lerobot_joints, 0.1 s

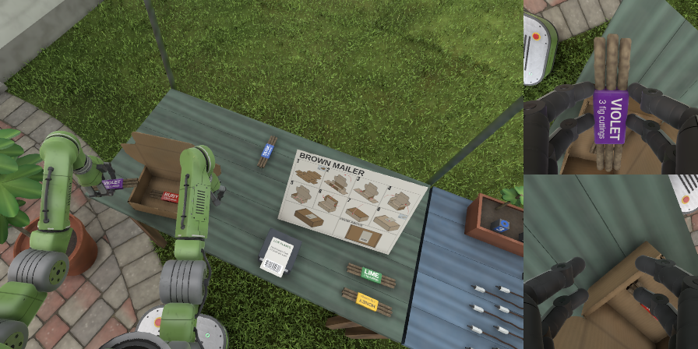R joints -12 1 80 21 46 -128 -80, 552 -93 128, 0 1 -100, -75 66 0, 48, tips 18 -32 147, 18 32 147, -18 32 147, -18 -32 147. L joints 7 -14 74 61 66 -154 -101, 509 243 165, 10 0 -99, 93 34 10, 31, tips 18 24 146, 18 -24 146, -18 -24 146, -18 24 146. Torso joints 780. Base. Camera 175 -336 1079, 48 8 -88, 22 -97 3
{"right_j1.pos": -12.3, "right_j2.pos": 1.1, "right_j3.pos": 80.2, "right_j4.pos": 21.5, "right_j5.pos": 46.4, "right_j6.pos": -128.5, "right_j7.pos": -80.5, "right_grip.pos": 38, "right_thumb_x.pos": 18.4, "right_thumb_y.pos": -32.3, "right_thumb_z.pos": 147.0, "right_index_x.pos": 18.4, "right_index_y.pos": 32.1, "right_index_z.pos": 146.8, "right_middle_x.pos": -18.4, "right_middle_y.pos": 32.0, "right_middle_z.pos": 146.9, "right_ring_x.pos": -18.4, "right_ring_y.pos": -32.4, "right_ring_z.pos": 146.6, "left_j1.pos": 6.6, "left_j2.pos": -14.2, "left_j3.pos": 74.2, "left_j4.pos": 61.0, "left_j5.pos": 65.9, "left_j6.pos": -153.6, "left_j7.pos": -101.3, "left_grip.pos": 25, "left_thumb_x.pos": 18.4, "left_thumb_y.pos": 23.7, "left_thumb_z.pos": 145.8, "left_index_x.pos": 18.4, "left_index_y.pos": -23.6, "left_index_z.pos": 146.0, "left_middle_x.pos": -18.4, "left_middle_y.pos": -23.7, "left_middle_z.pos": 146.1, "left_ring_x.pos": -18.4, "left_ring_y.pos": 23.5, "left_ring_z.pos": 146.5, "t1.pos": 779.6, "forward.pos": 0.0, "left.pos": 0.0, "turn_left.pos": 0.0}

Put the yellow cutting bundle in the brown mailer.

{"right_j1.pos": -5.9, "right_j2.pos": -3.3, "right_j3.pos": 85.0, "right_j4.pos": 21.4, "right_j5.pos": 46.5, "right_j6.pos": -129.2, "right_j7.pos": -74.0, "right_grip.pos": 40, "right_thumb_x.pos": 18.4, "right_thumb_y.pos": -32.9, "right_thumb_z.pos": 147.0, "right_index_x.pos": 18.4, "right_index_y.pos": 32.7, "right_index_z.pos": 146.8, "right_middle_x.pos": -18.4, "right_middle_y.pos": 32.7, "right_middle_z.pos": 146.9, "right_ring_x.pos": -18.4, "right_ring_y.pos": -32.7, "right_ring_z.pos": 146.7, "left_j1.pos": 6.5, "left_j2.pos": -14.2, "left_j3.pos": 74.2, "left_j4.pos": 61.1, "left_j5.pos": 65.8, "left_j6.pos": -153.6, "left_j7.pos": -101.3, "left_grip.pos": 13, "left_thumb_x.pos": 18.4, "left_thumb_y.pos": 16.2, "left_thumb_z.pos": 143.5, "left_index_x.pos": 18.4, "left_index_y.pos": -11.1, "left_index_z.pos": 142.5, "left_middle_x.pos": -18.4, "left_middle_y.pos": -11.1, "left_middle_z.pos": 142.6, "left_ring_x.pos": -18.4, "left_ring_y.pos": 11.2, "left_ring_z.pos": 143.2, "t1.pos": 779.6, "forward.pos": 0.0, "left.pos": 0.0, "turn_left.pos": 0.0}
